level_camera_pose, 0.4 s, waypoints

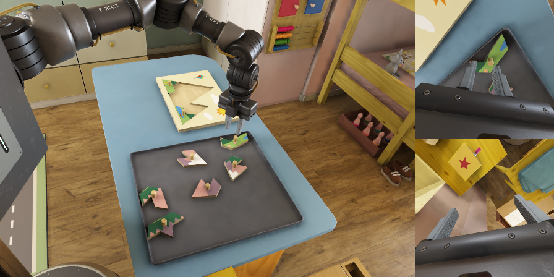R -96 349 -203, 0 100 0, 9 0 100, 110. L 129 663 737, 0 100 0, 82 0 -58, 32. Base. Camera 731, 5 70 72, 100 -6 0
R476587199500600500509500600110 L532666434500600500582500442032 B500500500

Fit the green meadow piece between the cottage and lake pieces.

L535668433500600500583500444032
